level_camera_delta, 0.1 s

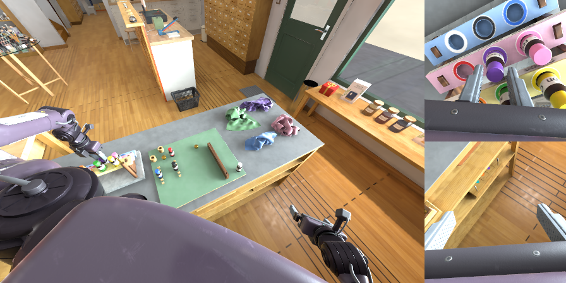R 370 601 106, 27 77 59, 91 -1 -41, 110. L -576 630 377, 0 100 0, 100 0 -8, 32. Base. Camera 794, 0 79 61, 100 0 0

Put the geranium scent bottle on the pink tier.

R500500499500500500500 L506475502500501500504 B500500500
